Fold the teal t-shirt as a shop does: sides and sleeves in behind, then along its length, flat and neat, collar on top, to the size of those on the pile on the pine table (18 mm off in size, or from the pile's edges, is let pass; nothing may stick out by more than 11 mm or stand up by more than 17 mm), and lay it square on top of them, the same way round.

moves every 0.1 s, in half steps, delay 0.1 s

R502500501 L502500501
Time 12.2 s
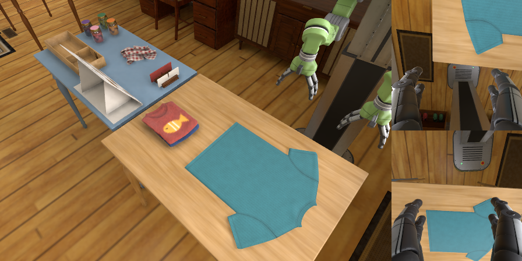C551 R591680455500600500577500436126t518426647i518574647m482574647r482426647e636646511 L642691401500600500423500564126t518574647i518426647m482426647r482574647e705648441

B502496499
B508487496
B516474492
B523463489
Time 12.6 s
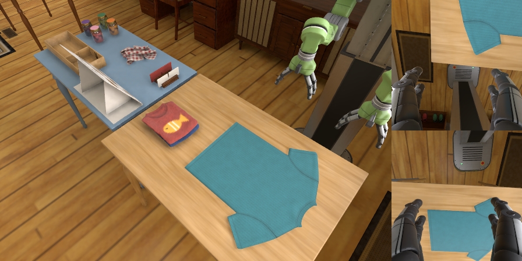C551 R589680456499600500576501436126t518426647i518574647m482574647r482426647e634646512 L639691402499600500424499564126t518574647i518426647m482426647r482574647e702648441

L483500502 B528454487
B531449485
B531448484
R503498500 B529451485
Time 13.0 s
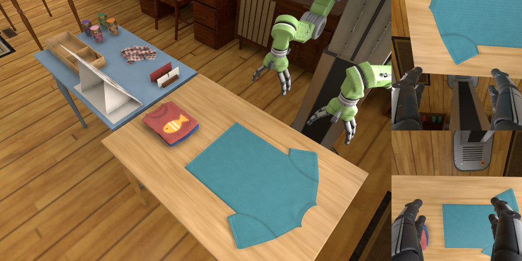C551 R562681464500600500574500432126t518426647i518574647m482574647r482426647e614646517 L610691407500600500426500568126t518574647i518426647m482426647r482574647e679648443

B525458488
B519469491
B511481494
B506493497
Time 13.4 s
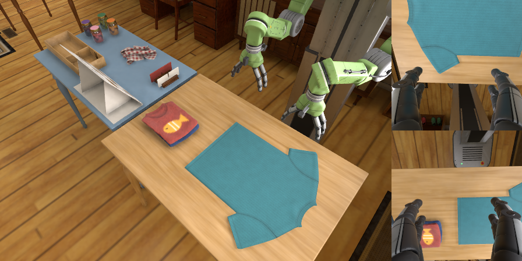C551 R542681471501600500571499430126t518426647i518574647m482574647r482426647e594645523 L589691413501600500429501570126t518574647i518426647m482426647r482574647e657648447

B509499500
B519501501
B532501500
B543500500
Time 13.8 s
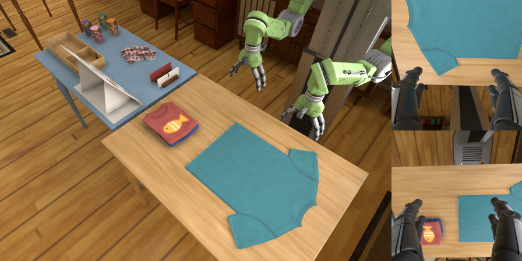C551 R541680468499600500571500430126t518426647i518574647m482574647r482426647e589646521 L587690410499600500429500570126t518574647i518426647m482426647r482574647e652648445

B550499500
B553499500
B552500500
B547500500
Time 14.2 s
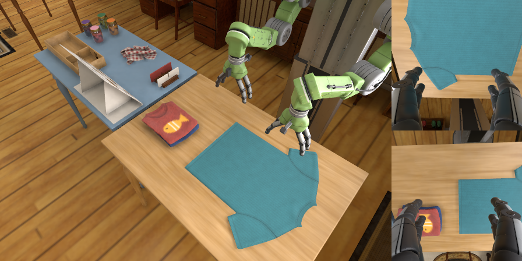C551 R523681452500600500571500430126t518426647i518574647m482574647r482426647e575646506 L569691394500600500429500570126t518574647i518426647m482426647r482574647e637648430

B540501500
B530501500
B518500500
hold
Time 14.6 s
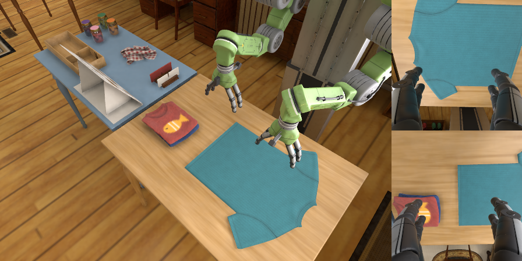C551 R513681440500600500571500430126t518426647i518574647m482574647r482426647e563645494 L559691382500600500429500570126t518574647i518426647m482426647r482574647e626648418

hold
hold
hold
hold
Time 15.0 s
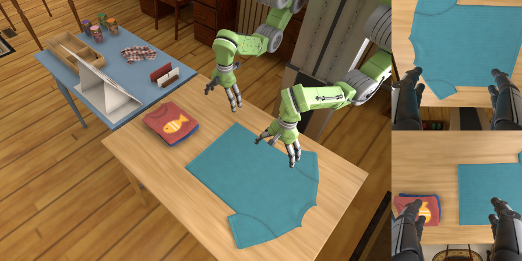C551 R513680442500600500571500430126t518426647i518574647m482574647r482426647e562645493 L559691383500600500429500570126t518574647i518426647m482426647r482574647e625648417

hold
hold
hold
hold
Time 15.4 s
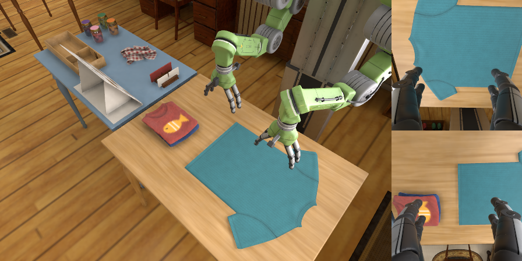C551 R512681440500600500571500430126t518426647i518574647m482574647r482426647e562646493 L558691382500600500429500570126t518574647i518426647m482426647r482574647e624648417

hold
R495502492500494500500t500504500i500496500m500496500r500504500 L496500488500496500500t500495500i500505500m500505500r500495500
R488506478500488500500t500510500i500490500m500490500r500510500 L487504473500492500500t500490500i500510500m500510500r500490500
R483508470500484500500t500512500i500489500m500489500r500511500 L480506464500490500500t500489500i500512500m500512500r500488500
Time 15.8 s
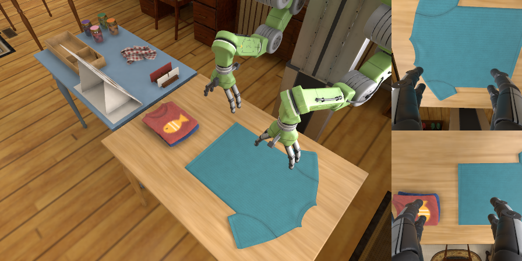C551 R512681440500600500573500432126t518429647i518571647m482571647r482429647e561646492 L558691381500600500427500569125t518571647i518430647m482430647r482570647e623648416

R482510469500482500500t500510500i500489500m500489500r500511500 L478506460500488500500t500490500i500511500m500511500r500489500
R480512468500480500500t500507500i500489500m500489500r500511500 L477506457500486500500t500493500i500511500m500511500r500489500
R480514468499478502500t500505500i500489500m500489500r500511500 L477506457499486502500t500495500i500511500m500511500r500489500
R478514467499478502500t500505500i500489500m500489500r500511500 L477508457499486502500t500495500i500511500m500511500r500489500
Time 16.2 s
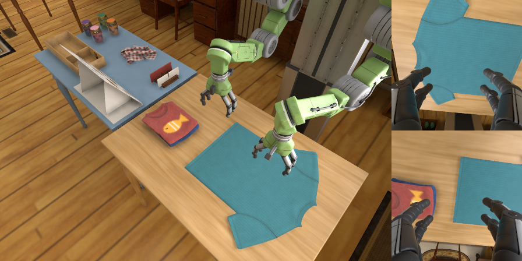C551 R507684432500600501583500445095t518443647i518554647m482554647r482446647e555647486 L552693371500600501421500561095t518557647i518446647m482446647r482554647e615649411

R479514465499476502500t500506500i500489500m500489500r500511500 L477508454499484502500t500494500i500511500m500511500r500489500
R479516463497474501500t500507500i500489500m500489500r500511500 L475510453497484501500t500492500i500511500m500511500r500489500
R478518464497474501500t500508500i500489500m500489500r500511500 L475512451497484501500t500491500i500512500m500512500r500488500
R476518463499474502500t500509500i500489500m500489500r500511500 L473514452499482502500t500491500i500512500m500512500r500488500
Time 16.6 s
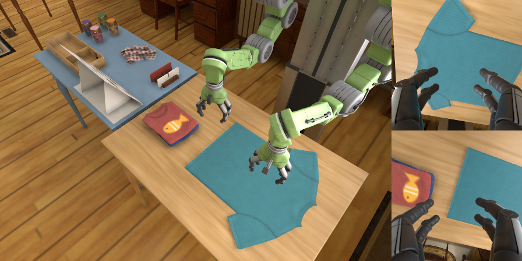C551 R502687425500600500591500459076t518450647i518542647m482542647r482458647e551649481 L547695362501600500415500552075t518550647i518458647m482458647r482542647e609650406

R478520464499472502500t500509500i500488500m500488500r500512500 L475514453499480502500t500491500i500512500m500512500r500488500
R478522464499470502500t500509500i500488500m500488500r500512500 L477516454499480502500t500492500i500511500m500511500r500489500
R479524465497470501500t500510500i500494500m500494500r500506500 L477516454499482502500t500490500i500506500m500506500r500494500
R481524467497470501500t500512499i500495499m500495499r500505499 L476518456499482502500t500488500i500505500m500505500r500495500
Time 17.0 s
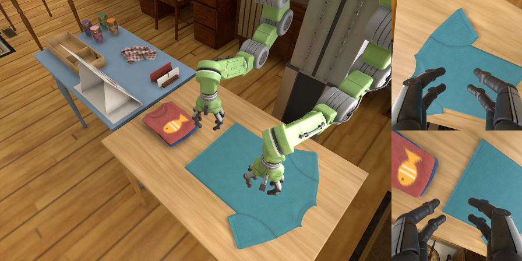C551 R497692417500600501598500479051t518462647i518529647m482529647r482471647e545651474 L542699352500600501408500540050t518538647i518472647m482472647r482528647e602650399

R480526468499470502500i500498499m500498499r500502499 L477518457499480502500i500501500m500501500r500499500
R480528468499470502500t500506499i500487497m500487497r500513497 L478520460499480502500t500493498i500512497m500512497r500488497
R481528471500468500500t500501500i500499500m500499500r500501500 L479522463499480502500t500497500i500501500m500501500r500499500
R484530473499468502500t500504499i500496499m500496499r500504499 L482522465497480501500t500494499i500506498m500506498r500493498
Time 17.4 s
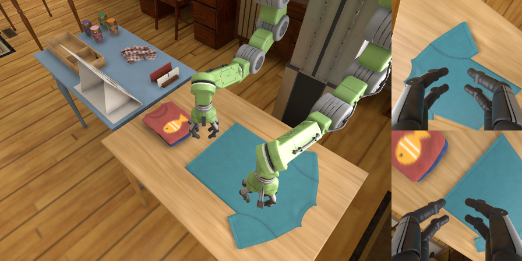C551 R492699409500600501600500504032t518472646i518520645m482520645r482480645e540652467 L536704341500600501403500524030t518526646i518480646m482480646r482520646e594650390

R483530475497470501500t500503500i500505501m500505501r500495501 L483524468497480501500t500499501i500495501m500495501r500505501
R484532476497470501500t500502501 L483524470499480502500
R485532479499470502500t500500501 L484524473499480502500
R488532481499472502500 L486524474499480502500
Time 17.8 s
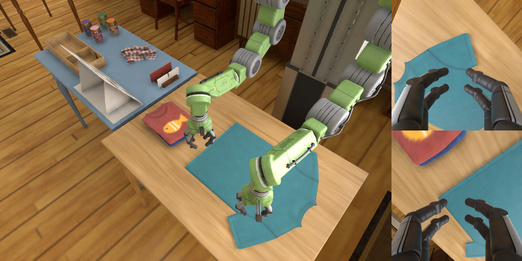C551 R488706403500600501596500527034t518475647i518525646m482525646r482475646e536654462 L532709334500600501400500510033t518525647i518475646m482475646r482524646e589650385

R490532482497472501500 L488526478499482502500
R491532485497472501500 L488526481499482502500
R490530486499472502500 L489526484499482502500
R490530489499474502500 L491524485497484501500
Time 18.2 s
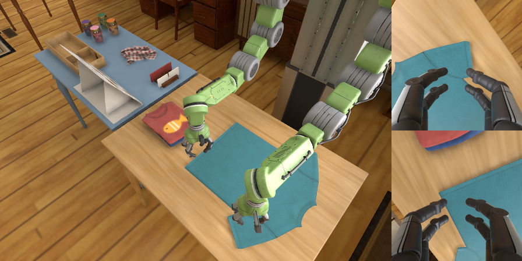C551 R486713399500600500589500546034t518475647i518525646m482525646r482475646e534655460 L529715329500600501400500496034t518525647i518475647m482475647r482525647e586649381

R492530490499476502500 L494524487497484501500
R494528491499478502500 L495522490499484502500
R495528492500478500500 L495520492499486502500
R496526495500480500500 L494520494499488502500
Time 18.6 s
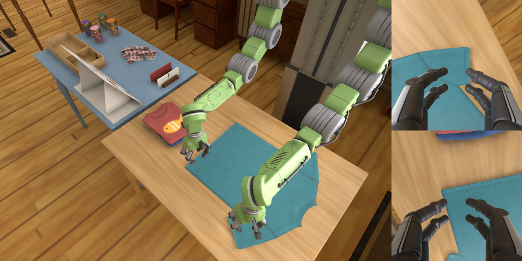C551 R484719397500600500581500559034t518475647i518525646m482525646r482475646e533655458 L527720327500600500401500486034t518525647i518475647m482475647r482525647e584649379

R496524495497482501500 L496520495500488500500
R498522496497484501500 L498518496500488500500
R499518497500486500500 L499514497499490502500
R498508499 L500508500
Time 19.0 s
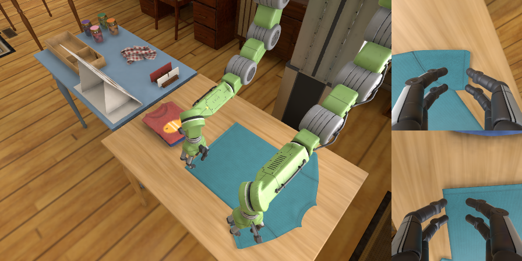C551 R483725396500600500571500570034t518475647i518525646m482525646r482475646e531656456 L526725325500600500403500476034t518525647i518475647m482475647r482525647e582648377

R501502503499496502500
L502498501500500500500
L503498502
R502500501
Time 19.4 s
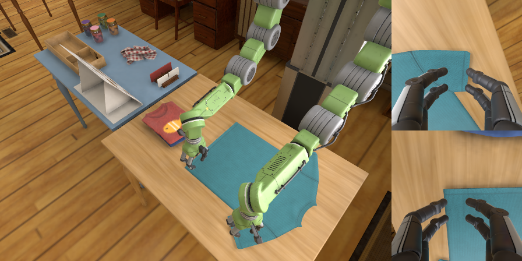C551 R483725396500600500570501571034t518475647i518525646m482525646r482475646e532656456 L526725325500600500403500476034t518525647i518475647m482475647r482525647e582648377

hold
hold
L502498504
hold
hold
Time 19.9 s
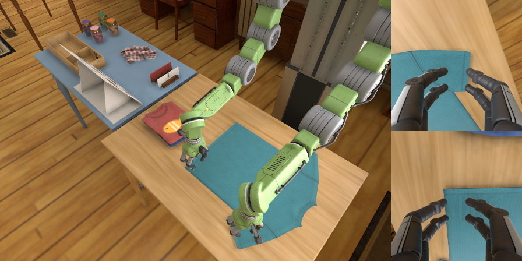C551 R483726395500600500570501571034t518475647i518525646m482525646r482475646e532656456 L526726325500600500403500476034t518525647i518475647m482475647r482525647e582648377

hold
R502504501 L502502501
R502508501 L502508501
R502514501 L502514501
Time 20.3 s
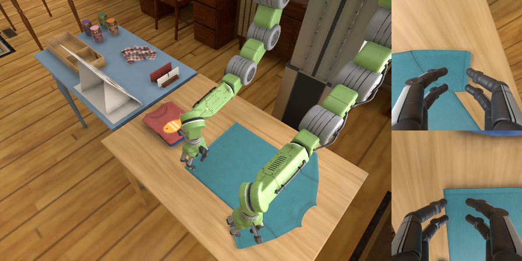C551 R483726396500600500570501571034t518475647i518525646m482525646r482475646e532656456 L526726325500600500403500476034t518525647i518475647m482475647r482525647e582648377

R500516500 L502516501
R500518500 L502516501
R499518502 L501518503
R501520503 L501520503
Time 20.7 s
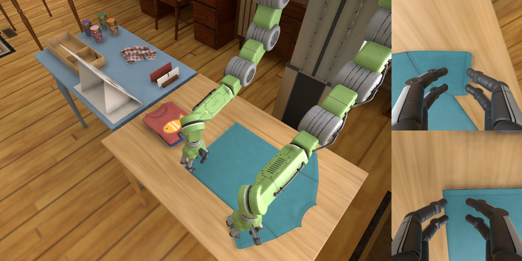C551 R483730395500600500570500571034t518475647i518525646m482525646r482475646e531657456 L526730325500600500403500476034t518525647i518475647m482475647r482525647e581648376

R502518501 L499518502
R502518501500500500500 L501516503
R502516501 L501516503
R500514500 L502514501
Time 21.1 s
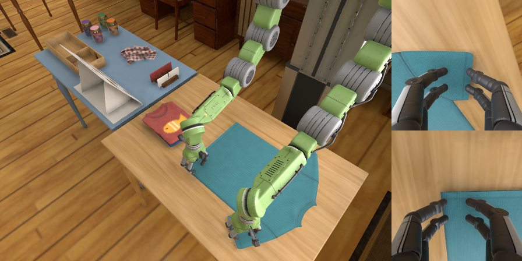C551 R483734395500600500570500571034t518475647i518525646m482525646r482475646e531658455 L525734325500600500403500476034t518525647i518475647m482475647r482525647e580647375

R502512501 L502510501
hold
hold
hold
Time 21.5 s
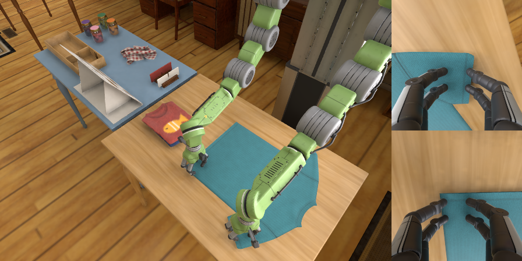C551 R483737395500600500570500571034t518475647i518525646m482525646r482475646e530658455 L525736325500600500403500476034t518525647i518475647m482475647r482525647e579646374

hold
Lt500500499
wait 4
L503500502t500500501
R501500503
R501502503 L503500502
L503502502
hold
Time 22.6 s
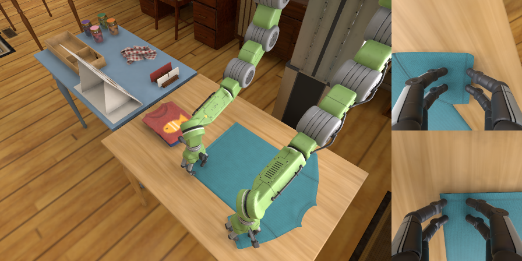C551 R483737395500600500570500571034t518475647i518525646m482525646r482475646e530658455 L525737325500600500403500476034t518525647i518475647m482475647r482525647e579646374

hold
R503502502t500503500i500498500m500498500r500502500 L505502503t500497500i500503500m500503500r500497500
R504500505t500505500i500496500m500496500r500504500 L507502504t500494500i500505500m500505500r500495500
R506500506t500505500 L510502504
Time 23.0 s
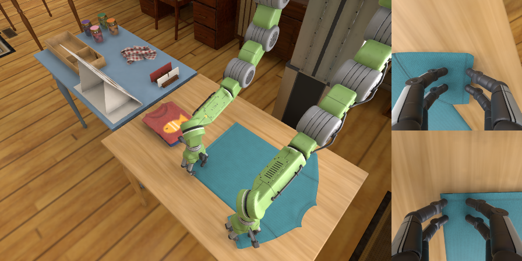C551 R483737395500600500570500571032t518476647i518524646m482524646r482476646e530658455 L525737325500600500403499476031t518523647i518476647m482476647r482524647e579646374

R506500506t500505500i500496500m500496500r500504500 L510502504t500494500i500505500m500505500r500495500
R506500506t500505500i500496500m500496500r500504500 L510500504t500495500i500505500m500505500r500495500
R506500506t500505500i500496501m500496501r500504501 L510502504t500495500i500505500m500505500r500495500
R506500506t500505500i500497501m500497501r500504500 L508502505t500495500i500505500m500505500r500495500
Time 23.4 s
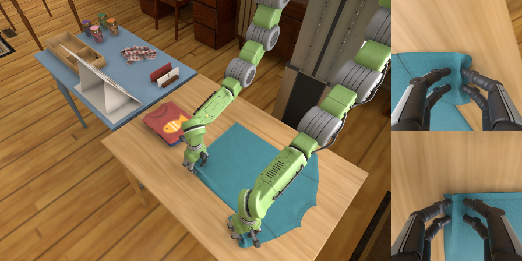C551 R484737396500600500570500571020t518483647i518519646m482519646r482480646e531659456 L527737325500600500403500476018t518516647i518482647m482482647r482518646e580648375

Rt500505500i500496500m500496500r500505500 L508500505t500495500i500505500m500505500r500495500
R504500505t500505500i500495500m500495500r500505500 L510500504t500495500i500505500m500505500r500495500
R506500506t500505500i500495500m500495500r500505500 L510502504t500495500i500505500m500505500r500495500
R506500506t500505500i500495500m500495500r500505500 L510502504t500495500i500505500m500505500r500495500
